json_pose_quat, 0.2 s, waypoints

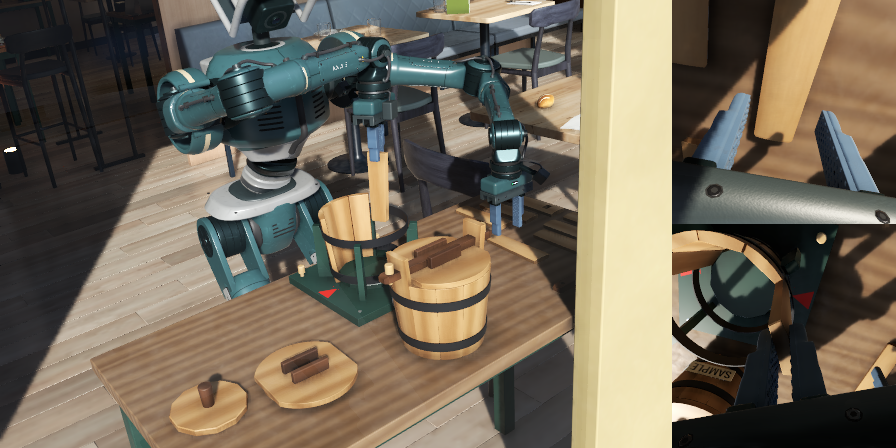R 339 60 254, 4 -8 -100, -45 89 -9, 11. L 479 293 52, -1 0 -100, -5 -100 0, 52. Base. Camera 1504 -810 756, -77 49 -41, 58 81 -11
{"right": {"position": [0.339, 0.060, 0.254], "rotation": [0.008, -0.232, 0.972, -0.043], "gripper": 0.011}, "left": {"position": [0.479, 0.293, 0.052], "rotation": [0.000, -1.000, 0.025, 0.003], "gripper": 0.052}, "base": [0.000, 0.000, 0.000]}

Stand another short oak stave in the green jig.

{"right": {"position": [0.341, 0.056, 0.210], "rotation": [0.008, -0.236, 0.971, -0.043], "gripper": 0.000}, "left": {"position": [0.479, 0.293, 0.037], "rotation": [0.000, -1.000, 0.025, 0.002]}}
